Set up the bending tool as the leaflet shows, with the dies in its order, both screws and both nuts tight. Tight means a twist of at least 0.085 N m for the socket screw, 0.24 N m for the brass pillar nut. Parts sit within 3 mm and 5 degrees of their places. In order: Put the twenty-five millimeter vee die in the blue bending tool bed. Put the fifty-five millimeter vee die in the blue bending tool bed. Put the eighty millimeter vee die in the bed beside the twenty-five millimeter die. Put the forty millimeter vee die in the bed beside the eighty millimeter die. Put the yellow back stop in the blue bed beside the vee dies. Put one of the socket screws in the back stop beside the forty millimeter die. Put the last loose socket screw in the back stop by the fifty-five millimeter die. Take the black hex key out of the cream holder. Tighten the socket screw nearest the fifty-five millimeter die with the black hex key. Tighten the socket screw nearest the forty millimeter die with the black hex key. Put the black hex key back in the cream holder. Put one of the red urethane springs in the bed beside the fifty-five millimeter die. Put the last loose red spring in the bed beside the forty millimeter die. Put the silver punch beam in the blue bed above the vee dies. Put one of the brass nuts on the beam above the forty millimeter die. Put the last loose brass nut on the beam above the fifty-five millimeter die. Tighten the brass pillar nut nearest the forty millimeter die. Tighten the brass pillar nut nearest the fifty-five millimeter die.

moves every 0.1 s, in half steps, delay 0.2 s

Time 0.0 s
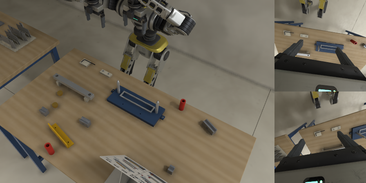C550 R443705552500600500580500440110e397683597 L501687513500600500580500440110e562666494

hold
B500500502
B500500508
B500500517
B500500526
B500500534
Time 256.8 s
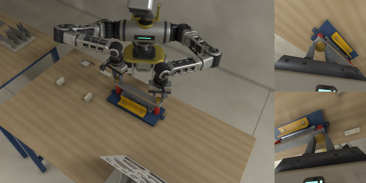C550 R478743473500600500430500571030e410683495 L533743438500600500401500516030e597696469

R500500498500564502500 L500500500500564500500
R500500498500522500500 L500500500498522500500
hold
L500500500500500500500
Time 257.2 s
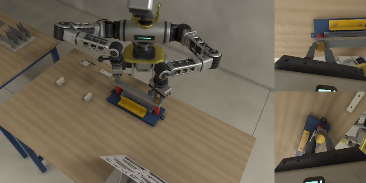C550 R478743473500600500490500599030e410680496 L533743438500600500433500574030e597697469

hold
R500500498500498500515 L500500500500500500515
R500500498500498500508 L500500500500500500508
hold
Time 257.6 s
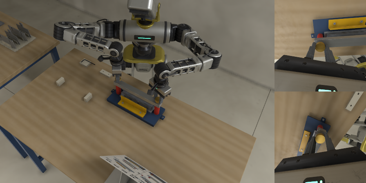C550 R478743473500600500494500600031e410680496 L533743438500600500436500577030e597697469

hold
R500500502500492500500 L500500500500492500500
R500500500500450500500e500502498 L500500498500450500500
R500500500500406500500 L500500500500406500500
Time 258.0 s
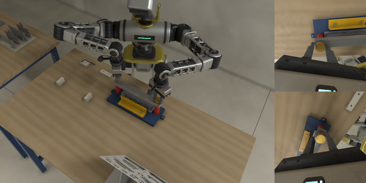C550 R478743473500600500493500600038e410680496 L533743438500600500435500576038e597697469

R500500500500388500500 L500500500500388500500
R500500500500386500500 L500500500500386500500e498486502
R500500500500386500500 L500500500500384500500
R500500500498384500500e497512496 L500500500500384500500
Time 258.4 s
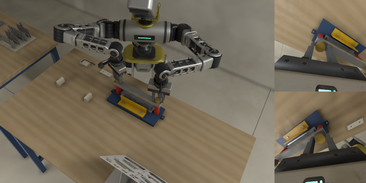C550 R478743473500600500430500572038e410683495 L533743438500600500401500517038e597696469

R500500498498384500500 L500500500500384500500
R500500500500384500500 L500500500500384500500e498488502
R500500500500386500500 L500500500500386500500
R500500500500386500500 L500500500500386500500
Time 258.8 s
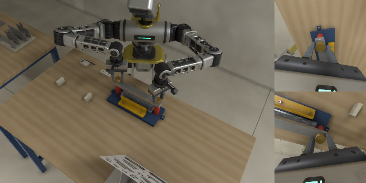C550 R478743473500600500400500492038e409686494 L533743438500600500425500434038e597694470

R500500500500384500500e501512494 L500500500500384500500e499486504
R500500500500384500500 L500500500500384500500
R500500500500384500500 L498500500500384500500e499484504
R500502502500384500500 L500502500502384502500
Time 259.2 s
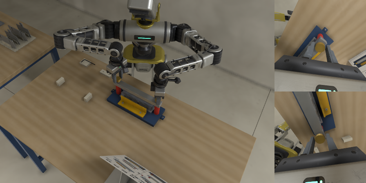C550 R478742473500600500443500418038e409690493 L533743438500600500503499400038e597691470

R502500500500386500500 L500498500500386500500
R500500500500386500500e501510496 L500498500500386500500e497482505
R500500500500384500500 L500500500500384500500
R500500502500384500500 L500500500500384500500
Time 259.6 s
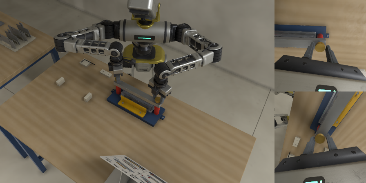C550 R478743473500600500527500404038e409694491 L533743438500600500579500439038e597689471

R500500502500384500500 L500500500500384500500e497484505
R500500500500384500500 L500500500500384500500
R498500500500386500500e502510498 L500500500500384500500e497480507
R500500500500386502500 L500500500500386500500
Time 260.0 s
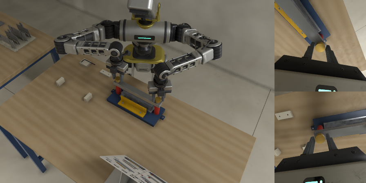C550 R478742473500600500592500461038e409697490 L533743438500600500597500523038e596685472

R500500500500384500500 L500498500498386500500
R500500498500384500500e500512498 L500500500500384500500e496480509
R498500498500384500500 L500500500500384500500
R500500500500392500500 L500500500500392500500
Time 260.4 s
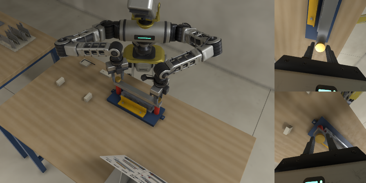C550 R478743473500600500589500546038e409700489 L533743438500600500544500590038e595681473

R500500500500434500500 L500500500500434500500
L500500500500478500500
hold
R500500500500500500500
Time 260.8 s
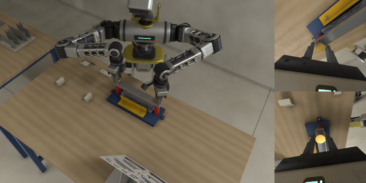C550 R478742473500600500545500589038e409702489 L533743438500600500483500599038e594678474

hold
hold
R500500500500500500462 L500500500500500500462
hold
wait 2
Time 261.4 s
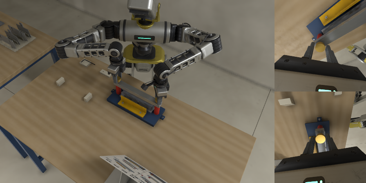C550 R478742473500600500544500590038e409703489 L533743438500600500483500599038e594678474

R500500500500508500500 L500500500500508500500e500494502
R500502500500550500500 L500500500500550500500e504502499
R500502500500594500500 L500500500500592500500
R500502500500612500500e501484504 L500500500500612500500
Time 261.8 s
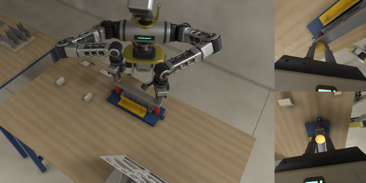C550 R478742473500600500545500589030e409702489 L533743438500600500483500599030e594677474

R500502500500616500500 L500500500500616500500
R500502500500616500500 L500500500500616500500e507516496
R500502500500614500500 L500500500500614500500
R500502500500614500500e501484504 L500500500500614500500
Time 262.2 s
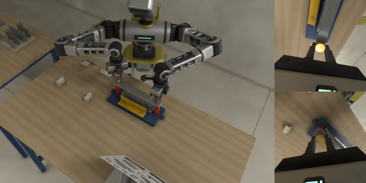C550 R478742473500600500596500529030e409699490 L533743438500600500560500580030e595682473

R500502500500616500500 L500500500500616500500
R500502498500616500500 L500500500500616500500e504512497
R502502498500616500500 L500500500500616500500
R500502498500616500500e501484504 L500500500500616500500
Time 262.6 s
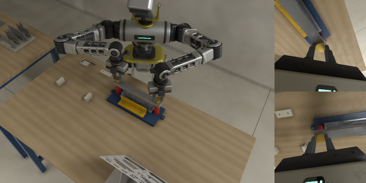C550 R478743473500600500583500445030e409696491 L533743438500600500600500505030e596686472

R500502498500616500500 L500500500500616500500
R500502498500616500500 L500500500500616500500e502510498
R500502498500616500500e501482506 L500500500500616500500
R500502498500616500500 L500500500500614500500
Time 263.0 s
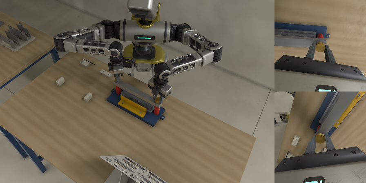C550 R478743473500600500510500400030e409693492 L533743438500600500567500426030e597689471

R500502498500616500500 L500500500500614500500
R500502498500616500500 L500500500500616500500e499510496
R500502498500616500500 L500500500500616500500
R500502498500614500500e501482506 L500500500500616498500
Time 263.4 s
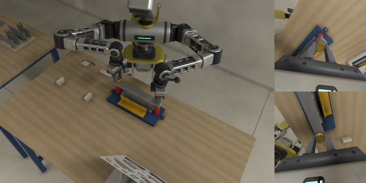C550 R478743473500600500429500429030e409690493 L533743438500600500485500401030e597692470

R500502498500614500500 L500500500500616498500
R500502498500616500500 L500500500500616500500e500508498
R500502498500616500500 L500500500500616500500
R500502498500616500500e504480507 L500500500500616500500
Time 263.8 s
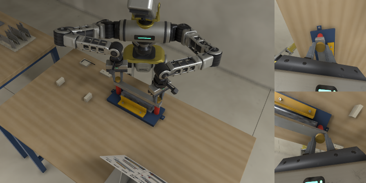C550 R478743473500600500400500499030e409686494 L533743438500600500420500440030e597695470

R500502498500616500500 L500500500500616500500
R500502500500616500500 L500500500500616500500e502506500
R500502500500608500500 L500500500500606500500
R500502498500566500500 L500500500500566500500
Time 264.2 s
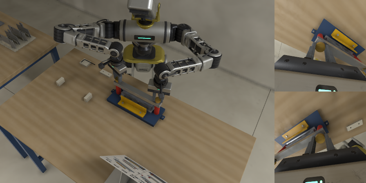C550 R478743473500600500445500583030e410682495 L533743438500600500406500535030e597697469

R500502498500522500500
L500500500500504500500
hold
hold
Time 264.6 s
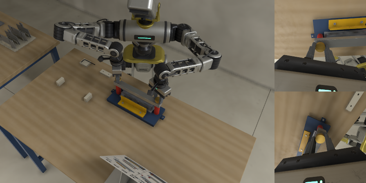C550 R478743473500600500493500600030e410680496 L533743438500600500435500576030e597698469

R500502498500500500515 L500500500500500500514
R500502498500500500508 L500500500500500500508
hold
hold
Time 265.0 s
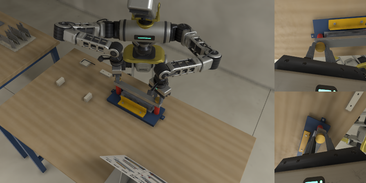C550 R478743473500600500494500600030e410680496 L533743438500600500436500577031e597698469

R500498502500490500500 L500500500500492500500
R500498500500450500500 L500500500500450500500e500492502
R500500500500408500500 L500500500500406500500
R500500500500388500500e497514495 L500500500500388500500
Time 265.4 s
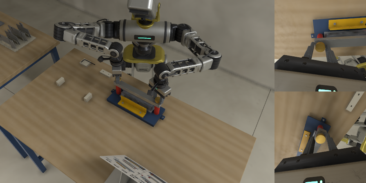C550 R478743473500600500493500600038e410680496 L533743438500600500435500576038e597698469

R500500500500384500500 L500500500500386500500
R500500500500384500500 L500500500500384500500e498484502
R502500500500386500500 L500500500500384500500
R500500500500386500500 L500500500500384500500
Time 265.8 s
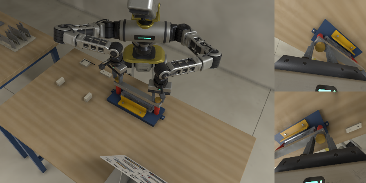C550 R478743473500600500423500564038e410684495 L533743438500600500400500506038e597696469

R500500500500384498500e498512498 L500500500500384500500
R500500500500384498500 L500500500500384500500e498486502
R500500500500384500500 L500500500500386500500
R500502500500384500500 L500500500500386500500
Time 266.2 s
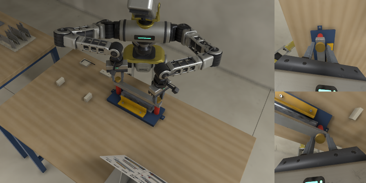C550 R478743473500600500402500481038e409687493 L533743438500600500433500426038e597694470

R502502500500384500500 L500500500502384500500e496486503
R500500500500386500500 L500500500500384500500
R500500500500386500500 L500500500500384500500e499484504
R500500500500384500500 L500500500500384500500
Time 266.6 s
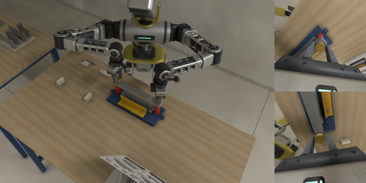C550 R478743473500600500443500418038e409691492 L533743438500600500503500400038e597691470

R500500500500384500500e500508498 L500498498500386500500
R500500502500384500500 L500500500500386500500e497484505
R500500500500384500500 L500500500500384500500
R500500500500384500500 L500500500500384500500
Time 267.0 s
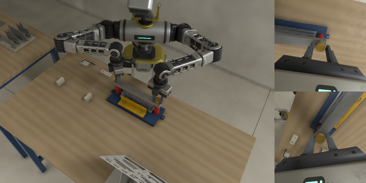C550 R478743473500600500538500408038e409694491 L533743438500600500586500448038e597688471

R500500500500386500500 L502500500500384502500e499482506
R500500500500386500500 L502500500500384500500
R498500500500384500500 L500500502500384500500
R498500500500384500500e502510498 L498500500498386500500e495480507
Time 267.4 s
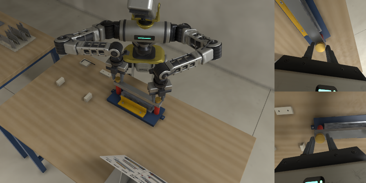C550 R478743473500600500596500471038e409698490 L533743438500600500594500534038e596684472

R500500500500384500500 L500500500500386500500
R500500500500384500500 L500498500500384500500
R500502500500394502500e503508495 L500500500500392500500e493478507
R500500500500434500500 L500500500500434500500
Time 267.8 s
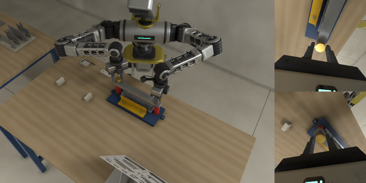C550 R478743473500600500589500546038e409701490 L533743438500600500544500590038e595680474

L500500500500478500500
hold
hold
R500500500500500500462 L500500500500500500462
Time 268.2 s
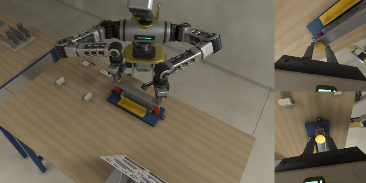C550 R478743473500600500545500590038e409702489 L533743438500600500483500598038e594677474

hold
hold
hold
R500500500498508500500 L500500500500508500500
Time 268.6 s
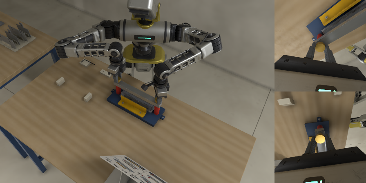C550 R478743473501600500544499590030e409702489 L533743438500600500482500598030e594677474

R500500500500550502500 L500500500500550500500
R500502500500592502500 L500500500500594500500
R500502500500612500500e499486504 L500500500500612500500e507518494
R500502500500616500500 L500500500500614500500
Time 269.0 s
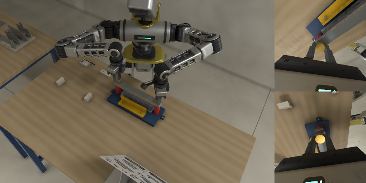C550 R478743473500600500559500581030e409702489 L533743438500600500499500600030e594678474

R500502500500616500500 L500500500500616500500e505516495
R500502500500614500500 L500500500500616500500
R500502500500614500500 L500500500500616500500
R500502500500616500500e501482504 L500500500500616500500e504516497
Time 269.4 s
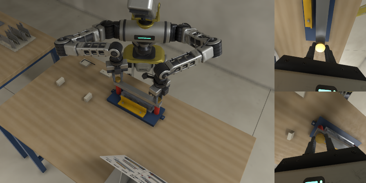C550 R478743473500600500600500508030e409699490 L533743438500600500576500565030e596683473

R502502500500616500500 L500500500500616500500
R502502498500616500500 L500500500500614500500e503516495
R502502498500616500500 L500500500500614500500
R500502498500616500500 L500500500500616500500e502510498
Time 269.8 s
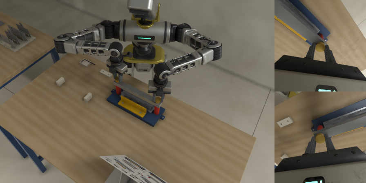C550 R478743473500600500569500428030e409696491 L533743438500600500598500483030e596687472

R500502498500616500500 L500500500500616500500
R500502498500616500500e503484504 L500500500500616500500
R500502498500616500500 L500500500500616500500
R500502498500616500500 L500500500500616500500e499512496
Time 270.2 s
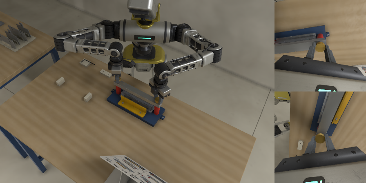C550 R478743473500600500488500401030e409693492 L533743438500600500549500413030e597690471

R500502498500614500500e503480505 L500500500500616500500
R500502498500614500500 L500500500500616500500
R500502498500616500500 L500500500500616500500e500508498
R500502498500616500500 L500500500500616500500
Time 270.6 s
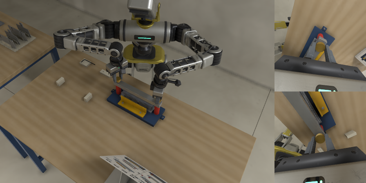C550 R478743473500600500416500446030e409689493 L533743438500600500464500407030e597693470

R500502498500616500500 L500500500500614500500
R500502498500616500500e502480508 L500500500500614500500e500508498
R500502498500616500500 L500500500500616500500
R500502498500616500500 L500500500500616500500
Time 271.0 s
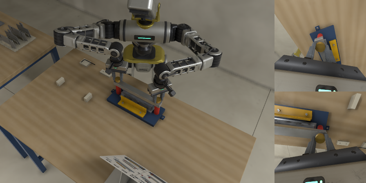C550 R478743473500600500405500531030e409686494 L533743438500600500405500469030e597695469

R500502498500616500500 L500500500500616500500e502506500
R500502498500608500500 L500500500500608500500
R500502498500566500500 L500500500500566500500
R500502498500522500500 L500500500500524500500
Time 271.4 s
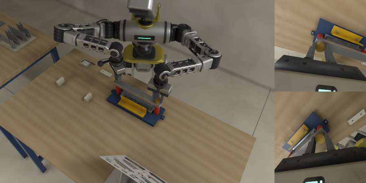C550 R478743473500600500465500594030e410682495 L533743438500600500416500554030e597697469

hold
hold
R500502498500500500514 L500500500500498500515
R500502498500500500508 L500500500500498500508
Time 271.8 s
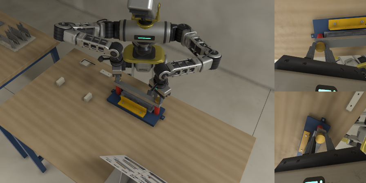C550 R478743473500600500494500600030e410681496 L533743438500600500436500577030e597698469

R500500500500490500500 L500500500500494500500
R500498500500452500500 L500500500500470500500
R500498500500410500500e497508496 L500500500500440500500e502492502
R500500500500392500500 L500500500500428500500
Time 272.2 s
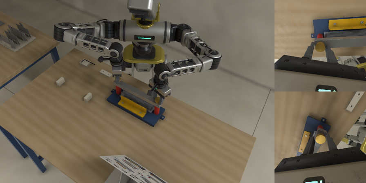C550 R478743473500600500491500600038e410681496 L533744438500600500434500575038e597698469

R500500500500388500500 L500500500500426500500
R500502500500388500500 L500500500500426500500
R502500500500388500500e497514496 L500500500500426500500e500490502
R500500500500388500500 L500500500500426500500
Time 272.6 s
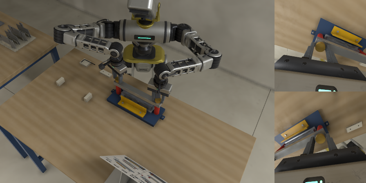C550 R478743473500600500433500574038e409684494 L533743438500600500409500541038e597697469

R500500500500388500500 L500500500500426500500
R500500500500390500500 L500500500500426500500
R502500500500390500500e499512496 L500500500500426500500e500490500
R500500500500388500500 L500500500500426500500
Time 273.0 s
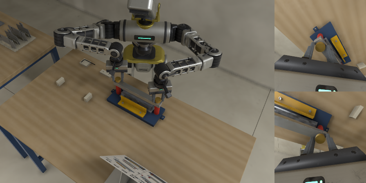C550 R478743473500600500401500486038e409688493 L533744438500600500403500478038e597695469

R500500500500388500500 L500500500500426500500
R500500500500388500500e499512496 L500500500500426500500
R500500500500388500500 L500500500500426500500
R500500502500388500500 L500500500500426500500e498488502
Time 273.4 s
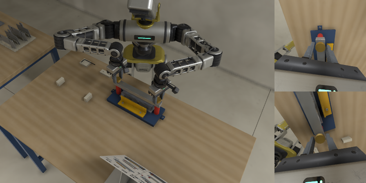C550 R478743473500600500445500416038e409691492 L533744438500600500430500428038e597694470

R500502500500388500500 L500500500500426500500
R500500500500388500500 L500500500500426500500
R500500500500390500500e502508498 L500500500502428500500
R500500500500390502500 L500500500502428500500
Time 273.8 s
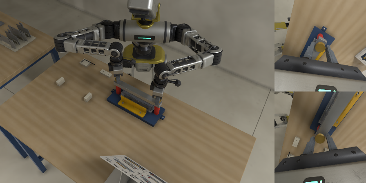C550 R478743473500600500528500404038e409695491 L533743438500600500480500402038e597692470

R500500500500388500500 L500500500500426500500e498488502
R500500500502388500500 L500500500500426500500
R498500500500396500500 L500500500500432500500
R500500500500436500500 L500500498500458500500
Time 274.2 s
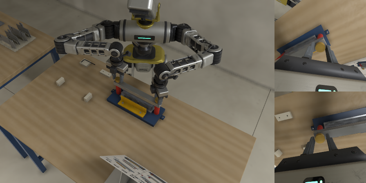C550 R478743473500600500591500458038e409697490 L533744438500600500536500407038e597690471

R500500500500478500500 L500500500500486500500
L500500500
L500500500500500500500
hold
